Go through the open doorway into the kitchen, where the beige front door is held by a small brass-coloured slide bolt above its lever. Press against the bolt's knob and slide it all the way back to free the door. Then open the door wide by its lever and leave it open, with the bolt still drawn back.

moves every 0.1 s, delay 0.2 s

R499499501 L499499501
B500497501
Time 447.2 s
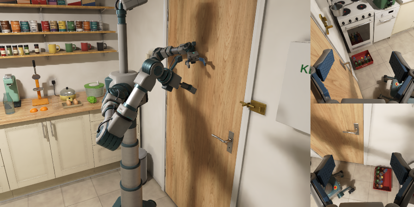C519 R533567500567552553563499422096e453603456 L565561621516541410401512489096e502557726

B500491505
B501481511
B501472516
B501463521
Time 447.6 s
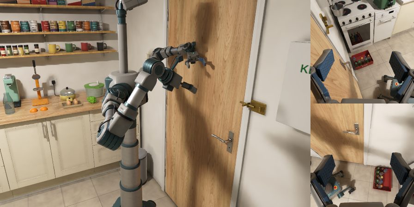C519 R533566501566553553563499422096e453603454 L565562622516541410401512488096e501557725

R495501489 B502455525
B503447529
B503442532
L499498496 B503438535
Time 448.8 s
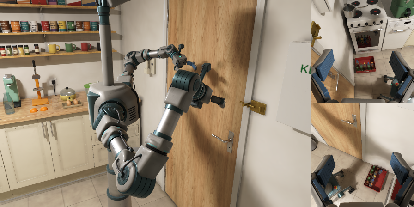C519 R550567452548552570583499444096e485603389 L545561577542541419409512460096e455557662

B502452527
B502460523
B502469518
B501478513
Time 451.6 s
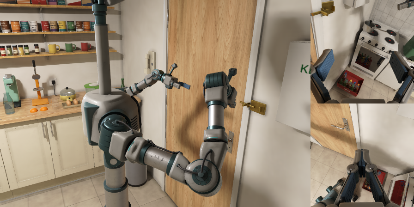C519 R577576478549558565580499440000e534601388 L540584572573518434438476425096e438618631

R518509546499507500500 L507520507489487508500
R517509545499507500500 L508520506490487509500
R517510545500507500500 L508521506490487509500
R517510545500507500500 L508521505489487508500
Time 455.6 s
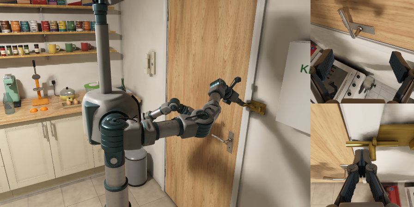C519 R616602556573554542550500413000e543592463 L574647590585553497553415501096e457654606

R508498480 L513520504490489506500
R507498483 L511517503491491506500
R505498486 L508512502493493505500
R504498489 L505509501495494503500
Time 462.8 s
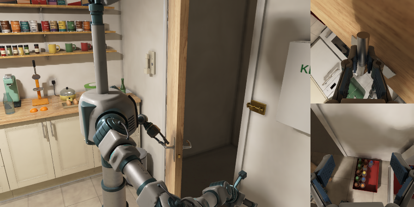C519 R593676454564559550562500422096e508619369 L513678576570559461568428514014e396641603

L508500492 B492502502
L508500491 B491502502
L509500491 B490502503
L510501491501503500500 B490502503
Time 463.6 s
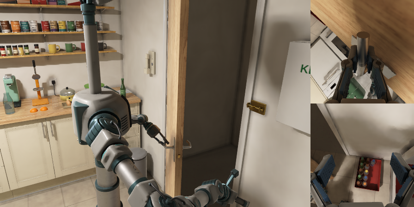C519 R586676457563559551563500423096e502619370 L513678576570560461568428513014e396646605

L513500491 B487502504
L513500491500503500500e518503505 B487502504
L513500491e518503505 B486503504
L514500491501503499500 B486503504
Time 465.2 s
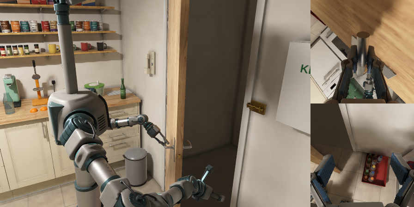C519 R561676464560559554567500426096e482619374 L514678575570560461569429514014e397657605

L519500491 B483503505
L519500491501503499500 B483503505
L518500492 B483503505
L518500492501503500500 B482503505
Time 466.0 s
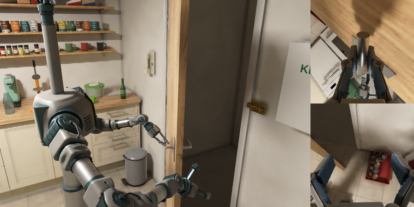C519 R546676467559559556569500428096e470619375 L514678575570560461569429513014e397658601

L518500491500503500500 B483503505
L517500492 B484503504
L517500492501503500500 B484503504
L518500492 B484503505
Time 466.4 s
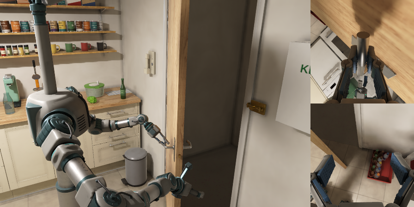C519 R539676469558559557570500429096e464619375 L514678575570560461569429514014e397658598

L517500492 B484503505
L517500492501502499500 B484503504
L516500493500502499500 B485503504
L516500493 B485503504
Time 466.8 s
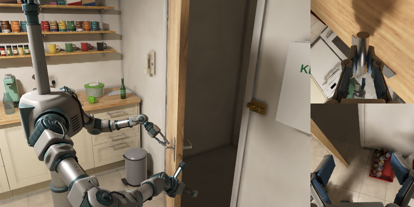C519 R534676470557559557571500429096e459619376 L514678575570560461569429513014e397657596

L516499493501502499500 B486502504
L515499493501502500500 B486502504
L514500493 B486503504
L514500493500502500500 B487503503
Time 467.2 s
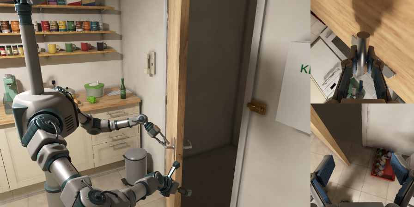C519 R526676472556559558572500430096e453619376 L514678575570560461569428513014e397656593

L513500494 B488502503
L513499494501502499500 B488502503
L513499493 B488502503
L511500493 B489502503
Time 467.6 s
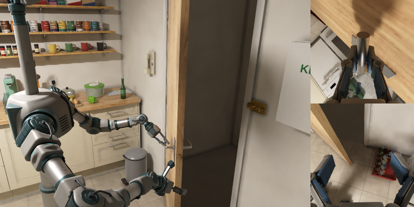C519 R521676473556559559572500431096e449619376 L514678575570560461569429513014e397653590

L510500493500502500500 B489502503
L510500494500503500500 B490502503
L510499494 B491502503
L509499494 B492501502
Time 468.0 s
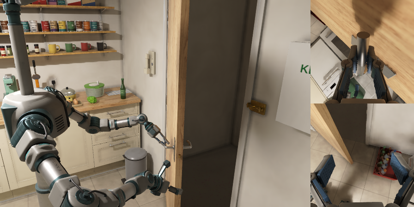C519 R516676473555559559573500432096e445619376 L514678575570560461569428513014e396651588

L508500495 B492501502
L507500494 B492501502
L506499494 B493502502
L505499494 B494501502
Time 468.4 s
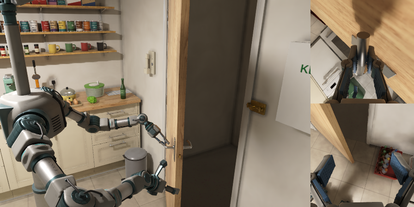C519 R513676474555559560574500432096e442619376 L514678575570560461569429513014e397649586

L505500495 B495501501
L505500495 B495501501
L504500495 B496501501
L502500495 B497500501
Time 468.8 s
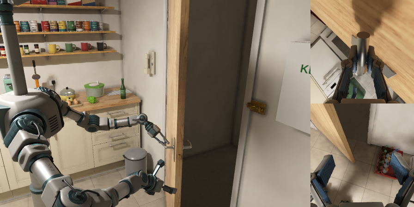C519 R510676474555559560574500433096e440619377 L514678575570560461569429513014e397647584

L501499495501502499500 B497500501
L501500495
L500500495
hold
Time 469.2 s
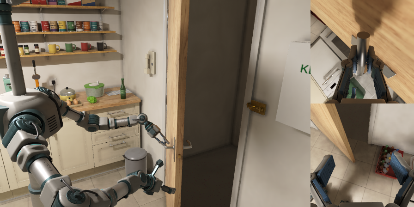C519 R509676475554559560574500433096e439619377 L514678575570560461569428513014e396646583

L499500495500501500500
L499500495
hold
hold
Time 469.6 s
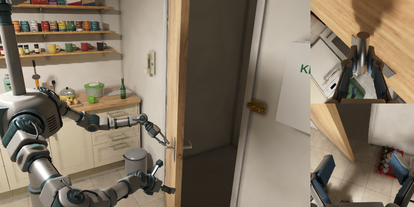C519 R509676475554559560574500433096e438619376 L514678575570560461569428513014e397645583

L492498499
L480498500500503500500
L464498501500505500500
L451498502500507500500
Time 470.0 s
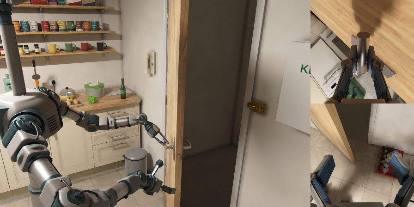C519 R509676474554559560574500433096e438619376 L513678575570560461569428512014e396646584

L443499504501507500500
L443499505501507500500
L445499507501507501500
L446499508502506501500
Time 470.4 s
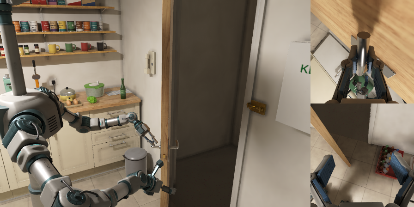C519 R509676474554558560574500433096e438619376 L492677577566560455569428504015e379652592

L447499509503506501500
L447499510503505500500
L447499512504505500500
L447499513504505500500
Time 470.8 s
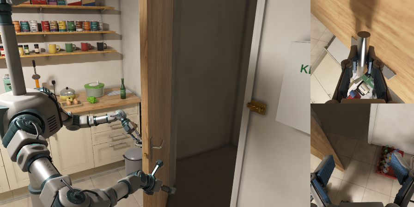C519 R509676475554559560574500433096e438619376 L469677583560563451570428494015e359653601

L447499515504505500500
L448499517505505500500
L449498519505505500500
L450498521506505500500
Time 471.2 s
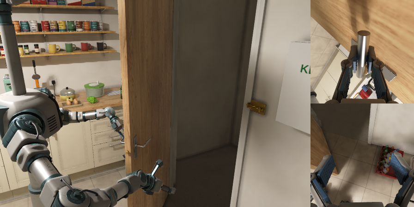C519 R509676475554559560574500433096e438619376 L450677589557565450568428486015e339647609

L452498523506504499500
L453497524506503498500
L454497526506502498500
L455497528505501497500
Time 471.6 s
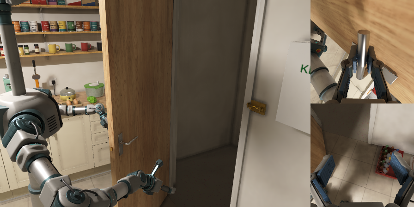C519 R509676475554559560574500433096e438619377 L426676601554569451565430473015e320636613

L456496530506501497500
L457496532506500496500
L460495533506500496500
L461494535507500495500
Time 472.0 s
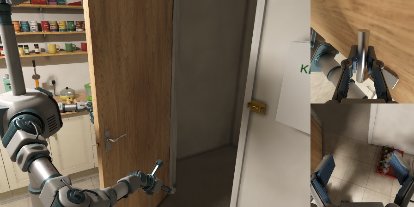C519 R509676475554559560574500433096e438619377 L409676613555571455562430465015e304631609

L463493537507499494500
L464492539508499493500
L466491540508498493500
L467491542507497492500
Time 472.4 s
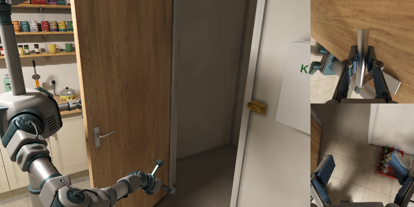C519 R509676475554559560574500433096e439619377 L389676630559570461555429456015e295632602

L468491543506496490500
L469492544505494488500
L470493543505493487500
L470495544505493488500
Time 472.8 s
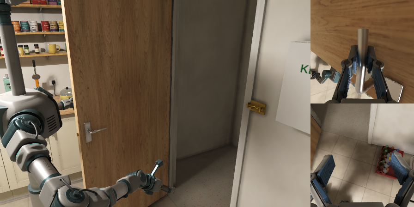C519 R509676475554559560574500433096e439619377 L375676645567567467549428452015e292634598

L472496541504494489500
L475498537505494491500
L480498529505495493500
L485499521504497495500
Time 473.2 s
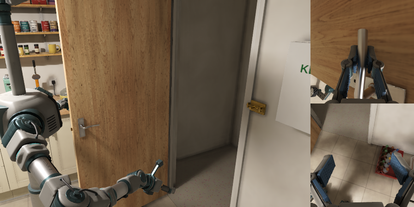C519 R509676475554559560574500433096e439619377 L361676666581555478540422451015e296636600

L489499512503498497500
L493499505502499498500
L495499501501500499500
hold
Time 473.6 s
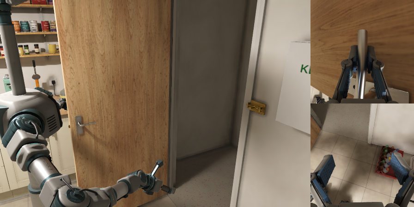C519 R509676475554559560574500433096e439619377 L356676675585551483537422449015e301634605

hold
hold
L496498497501500499540
L496498497501500499540
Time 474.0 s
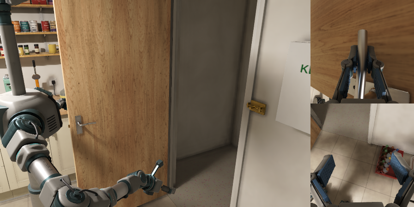C519 R509676475554559560574500433096e439619377 L356676676585550483536422449015e302634606

L496497498501500499540
L496496499501500500530
L489493499500499500500
L479489499500497500535
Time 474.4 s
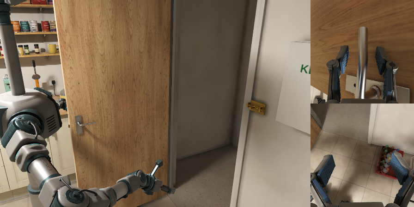C519 R508676475554558560574500433096e439619377 L354676676585550484536422449059e302634606

L464484498500495500500
L454480496500494500500
L454481494500494500500
L461484494500495499500
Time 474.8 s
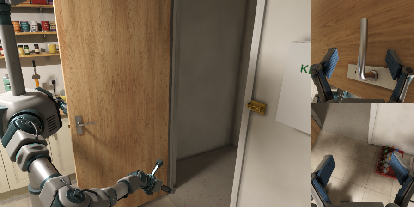C519 R509676475554559560574500433096e439619377 L343671676586550488539422451093e296632603

L470488495500497499500
L480491496500498500500
L490495497
hold
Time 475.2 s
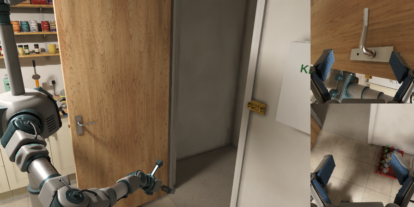C519 R509676474554558560574500433096e439619377 L329666674586550494542422453096e288629598

L499498499
hold
hold
hold
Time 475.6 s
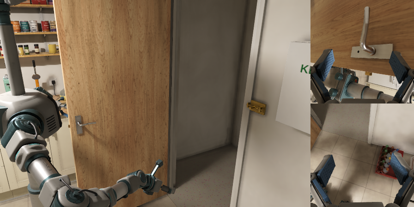C519 R509676475554559560574500433096e439619377 L326665673586550495542422453096e287628597

hold
hold
hold
hold
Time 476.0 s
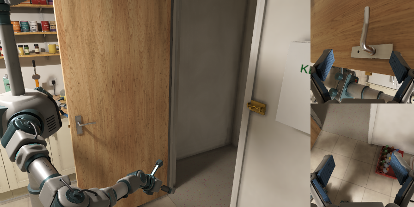C519 R509676475554559560574500433096e439619377 L326665673586550495542422453096e287628597

hold
hold
hold
hold
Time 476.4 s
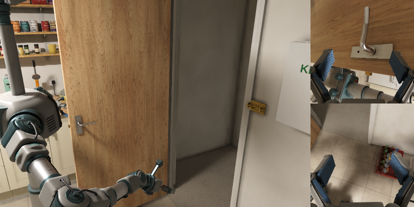C519 R509676475554559560574500433096e439619377 L326665673586550495542422453096e287628597

hold
hold
hold
hold
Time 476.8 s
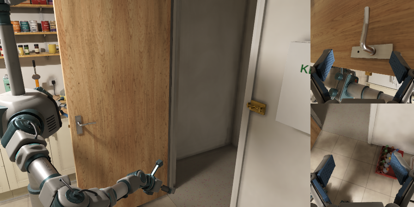C519 R509676475554559560574500433096e439619377 L326665673586550495542422453096e287628597

done
